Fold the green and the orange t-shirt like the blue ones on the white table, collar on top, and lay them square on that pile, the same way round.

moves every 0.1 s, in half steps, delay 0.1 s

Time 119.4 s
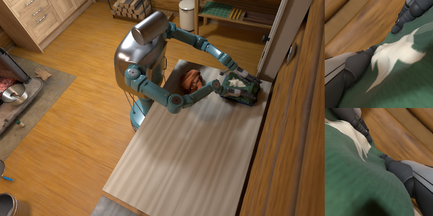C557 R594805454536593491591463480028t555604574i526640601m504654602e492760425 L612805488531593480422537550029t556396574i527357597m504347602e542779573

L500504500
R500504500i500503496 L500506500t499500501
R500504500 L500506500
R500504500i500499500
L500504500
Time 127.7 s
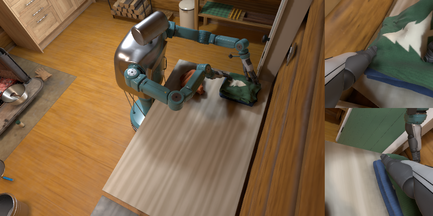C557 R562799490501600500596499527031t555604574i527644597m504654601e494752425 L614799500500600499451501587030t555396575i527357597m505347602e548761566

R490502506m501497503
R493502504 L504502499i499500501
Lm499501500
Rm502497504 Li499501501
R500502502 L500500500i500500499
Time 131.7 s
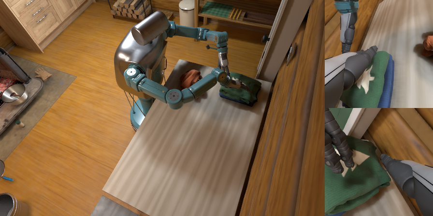C557 R581783455499600500600501500030t555604574i527644597m505653602e493745422 L571782500500600501478499598030t555396575i527356597m504347601e547768582

R505546497 L492552484
R502542499 L498546493
R502538500 L499540498
R502532500 L500534500
R500524498 L500524500
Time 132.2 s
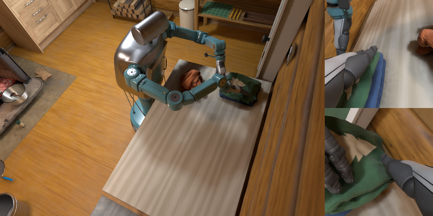C557 R582795454499600500600501499030t555604574i527644597m505653602e493750423 L568795495499600501479499598030t555396575i527356597m504347601e544774581

R500518498 L500516502m500500501
R503510497 L500508502
R505506495i500499500m499499501 L498504501i499501501
R510504492 L496502501
R513504489 L494502501m501501501
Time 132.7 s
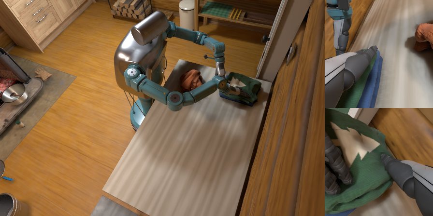C557 R583799454500600500600500500031t555604574i527644597m505654601e493752423 L568798496500600500479500598030t555396575i527356596m504346601e543776582

R513502489m499499502 L494502501
R513502491m499499502 L494502501m502502502
R514502491i499499501m499498502 L493502502
R514500491m499499501 L493502502
R513500491m500499501 Li501500501
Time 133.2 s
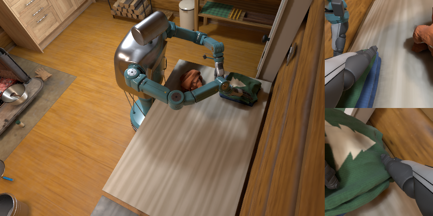C557 R587799451500600500600500500030t555604574i527643596m504653602e494752425 L566799496500600500478500598030t555396575i526357597m504346601e543776583

R510500494m500499500 L496502501
R505500497m501500500 Li502501501
Rm500501499 Li502500500m502503503
Ri500500501 Li501500500
Li501501501
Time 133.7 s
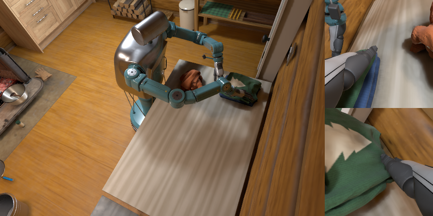C557 R589799450500600500600500499030t555604574i526643597m504653602e495751427 L566799496500600500478500598030t555396575i527356597m504346601e543777583

Li501500500
Li500501500
hold
Lm502503503
hold
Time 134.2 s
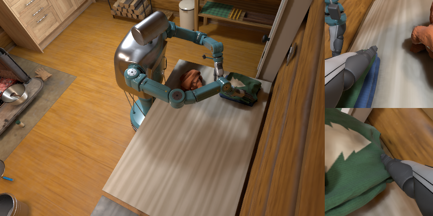C557 R589799450500600500600500499030t555604574i526643597m504654602e495751427 L566799496500600500478500598030t555396575i527357596m504347601e543777583

R500494500i500500499 L500494500
R500484500 L500484500
R500470500 L500470500m501502503
R498460500 L500458502
R496450501 L501448502500498500500m499499500
R495444503500502500500e499466494 L503446505500496500500m499498498
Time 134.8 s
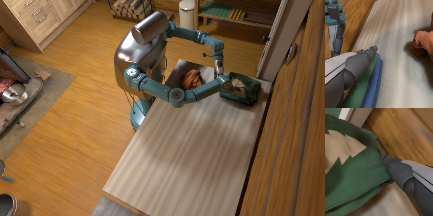C557 R589794450500600500600500499030t555604574i527643596m504654602e496749427 L566793496500600501479499598029t555396575i527357597m506349604e544774582

R486438505500504500500e493462486 L503444511500486500500
R472436504500506500500 L505446522500474500500
R457434506500508500500 L507446531500466500500e508470518
R445436507500510500500 L508448537500466500500
R438442510500508500500 L507452539500466500500
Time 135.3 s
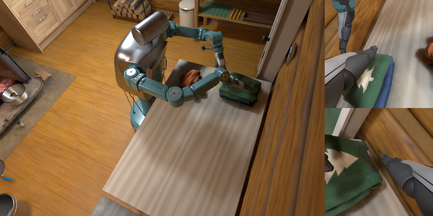C557 R583777451500600500600500495030t555604574i527643596m504653602e493740422 L567779501500600501463499593029t555396575i527357597m505347602e547767584

R438450512502508500500 L505456538500468500500
R439456512502508500500 L506456534500468500500
R439460514500508502500 L507458531500470500500
R435466515500506502500 L508462529502472500500
R434470519500506502500 L508464529502474500500e505468512
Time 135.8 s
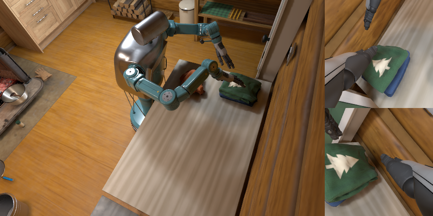C557 R567764454501600500599499487030t555604574i527643596m504653602e486734414 L568767510500600500437500578029t555396575i527357597m505347602e549761588

R434476517501506502500 L506468526500474500500e506460518
R438480518501506502500e479480485 L505472524500476500500e505458522
R449486514500506500500 L504480517500480500500e502464517
R462490511 L503484513500486500500e501472513
R478496507 L500492508500492500500e501484506
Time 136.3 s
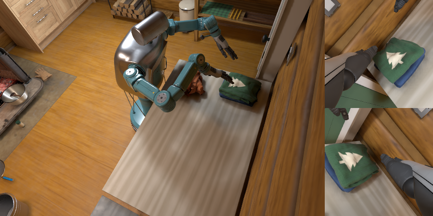C557 R550758459501600500598499482030t555604574i527643596m504653602e480730409 L570759516499600500421499562029t555396575i527357597m505347602e550751592

R491500502
hold
hold
hold
R500496502 L500496500
R500486502e504502507 L500486500e497492495
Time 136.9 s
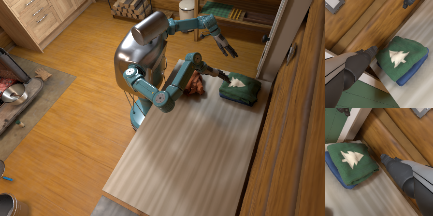C557 R547758459501600500598499481030t555604574i527643596m504653602e479729408 L570758518499600500419499559029t555396575i527357597m505347602e550750593

R498472501e502498509 L498472500500500498500e491482494
R498462500e497486512 L498462501e487470495
R498454500e497476514 L498456501e487462495
R500448500e498472516 L500448500e488458491
R500450502e496470516 L500448500e487456493
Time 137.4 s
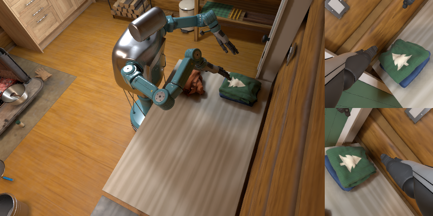C557 R547751460501600500598499481030t555604574i527643596m504653602e479727410 L570751518500600500419500559029t555396575i527357597m505347602e548743591

R500452500e495466513 L500450500e486456497
R500458500e493466511 L500458500e486460499
R500460500e493468511 L500462500e486462499
R500458500e493466511 L500460500e486460499
R500458500e493464511 L500456500e488458499
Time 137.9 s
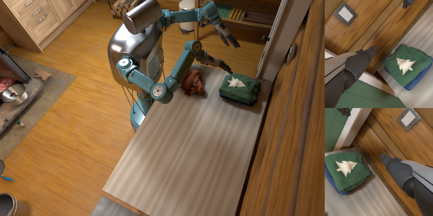C557 R547737460500600500598500481030t555604574i527643596m504653602e477718414 L570737518500600500419500559029t555396575i527357597m505347602e544732590

R500460500e493466511 L500458500e488460497
R500460500e493466511 L500460500e488460497
R500458500e493466511 L500458500e488458497
R500458500e495466511 L500458500e488458497
R500460500e495466511 L500460498e488460497
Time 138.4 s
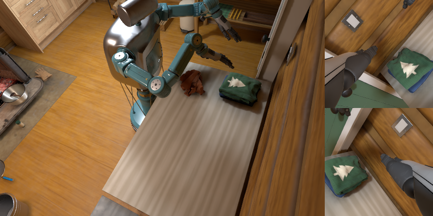C557 R547726460500600500598500481030t555604574i527643596m504653602e476709417 L569726518500600500419500559029t555396575i527357597m505347602e541721589

R502458499e495466511 L500458498e488460497
R502456500e497464512 L502456500e489458495
R500460500e497466512 L502458500e490460498
R500462500e497470512 L502462500e491462496
R500464498e497472512 L500464498e491464496
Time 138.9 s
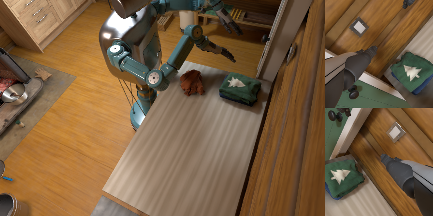C557 R547714460500600500598500481030t555604574i527643596m504653602e475699420 L570714518500600500419500559029t555396575i527357597m505347602e538710588

R502468499e497474512 L500468498e491468496
R502478500e497484512 L500478500e491478496
Re500498508 L502490500
hold
hold
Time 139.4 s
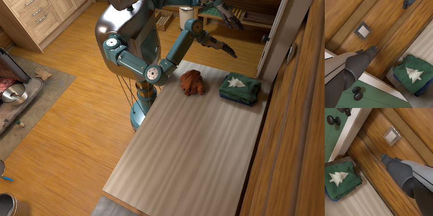C557 R547707460501600500598499481030t555604574i527643596m504653602e474695423 L570707518500600500419500559029t555396575i527357597m505347602e536703587

hold
hold
hold
B500499500
B497492498
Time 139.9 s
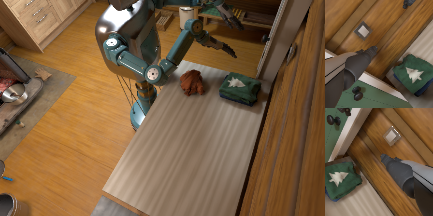C557 R547708460501600500598500481030t555604574i527643596m504653602e474695423 L570708518500600500419500559029t555396575i527357597m505347602e536704587

B492479496
R495498495 B487466494
L494496492502500500500 B483456492
B481449490
B480445490
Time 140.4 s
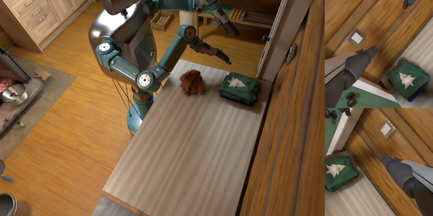C557 R536708447500600500598500480030t555604574i527643596m504653602e462695411 L560708505500600501420500560029t555396575i527357597m505347602e527703575

L498500500 B480446490
B481450491
B484458492
B488468494
B493481497
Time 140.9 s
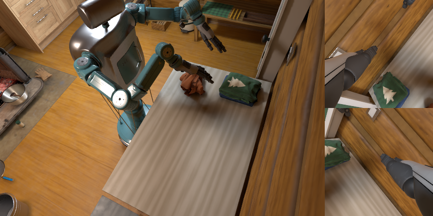C557 R512708421501600500597499476030t555604574i527643596m504653602e437695388 L538707477500600501422499563029t555396575i527357597m505347602e508703549

hold
hold
hold
hold
hold
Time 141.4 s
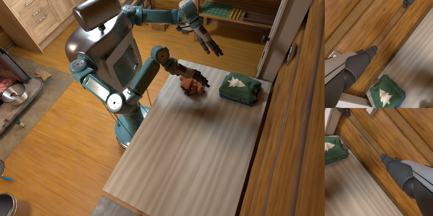C557 R509708417500600500597500476030t555604574i527643596m504653602e433695385 L535708474500600501423499563029t555396575i527357597m505347602e505703545

hold
hold
hold
hold
hold
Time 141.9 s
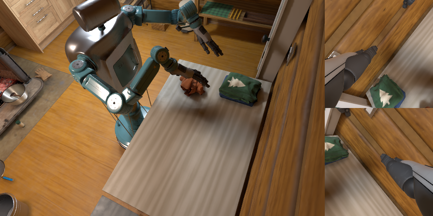C557 R508708417500600500597500476030t555604574i527643596m504653602e433695385 L535708474500600501423499563029t555396575i527357597m505347602e505703545

Lt506503502i499502504m500501501
Lt521524515i497510512m500509508
Lt519553533i495525521m499522516
Lt491579544i495532522m499535519
Lt447589535i497524514m500533514
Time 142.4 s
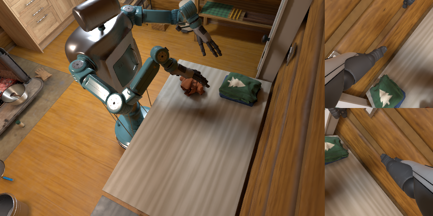C557 R508708417501600500597499476030t555604574i527643596m504653602e433695385 L534708474500600501423499563041t575419590i524369610m504357612e505703545

Lt444564517i499512506m500521507
Lt465532502m500512502
Lt488515496
Lt493507498
Rt506497502i500498504m500499501
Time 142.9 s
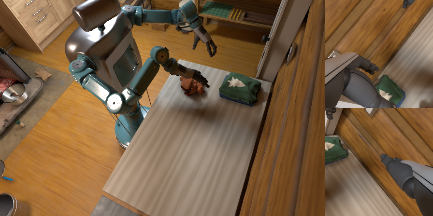C557 R508708417501600500597499476030t555604574i527643596m504653602e433695385 L534708474500600501423499563096t521508624i521396625m504393625e505703545

Rt521476515i498488513m500491508 Li500498499
Rt519447534i496478520m500478517
Rt492421544i495470521m500466518
Rt447410535i497479513m500466514
Rt443436517i498484508
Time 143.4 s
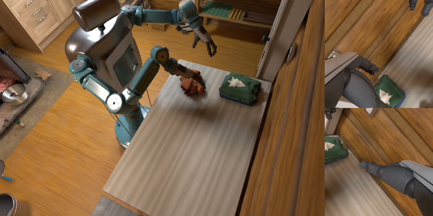C557 R508708417501600500597499476057t574555607i523622616m504631619e433695385 L534708474500600501423499563096t516512623i521398625m504394625e505703545

Rt464466501m500488502
Rt488485497
Rt493498499i500497501m500496500 Lt499495502i500498500m500501500
R497506505500496500500t494507500i500493501m500493500 L500504510t499489502i500504500m500506500
R491516510500492498500t496514500i500488501m500488500 L498510524t500488501i500510500m500512500
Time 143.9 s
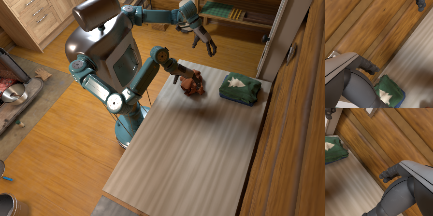C557 R508708417501600500597499476096t519490624i521606624m504606625e433695385 L534708474500600501423499563096t515511623i521398625m504394625e505703545

R483530519500486498500t499513500i500486500m500487500 L497520545t500489500i500512500m500512500
R477540525499480498500t500511500i500488500m500487500 L494526558i500510500m500512500
R476548533499476496500i500495500m500489500 L491534570500502500500i500504500m500511500
R476556539501474496500i500495500m500495500 L488540575t500497498i500504500m500505500
R478560542501472496500t500502500i500498500m500500501 L484544576i500503500m500504500
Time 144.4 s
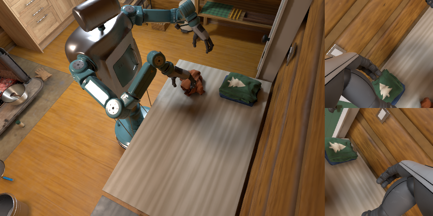C557 R504716422503600500599497490065t515508624i521588625m504587625e429702382 L533713486500600501423500564069t515496625i521412626m504412625e502709557

R478562542501470496500t500509500i500493500m500499500 L482544576t500495500
R482562541501470494500t500501500i500499500m500499500 L479546571500502502500t500494501i500503500m500503500
R484562541501470494500t500498500m500498500 L476548566t500499500i500499500m500501500
R488564542501472496500 L474550564500502500500t500499500i500500499m500499500
R490566543501472494500t500498500 L471550559m500499500
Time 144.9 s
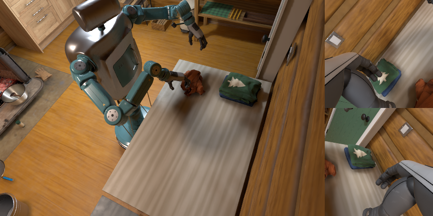C557 R499732433508600502598492516058t515511624i521584625m504585625e424714381 L528725505500600500424500565059t515490625i521416626m504416625e492715580

R494566544502472492500 L468552556500504500500i500501500
R496566542504472493500 L465554553500510502500
R497568545504472493500 L461556550500514500500
R501570548504472493500e489532512 L459558550500514500500
R503566546504474493500 L459556544500514500500
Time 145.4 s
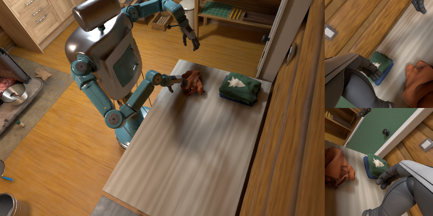C557 R497750445513599506590486541060t515510624i521584625m504584625e419725383 L519739519500600500428500570060t515491624i521416625m504415625e476708602

R505560540504476493500 L461552536500514502500e464348530
R505550532503482495500 L465544526500512502500e480388507
R505538524503486497500 L474532521500508502500e488436499
R504522515501492496500 L483520512
hold
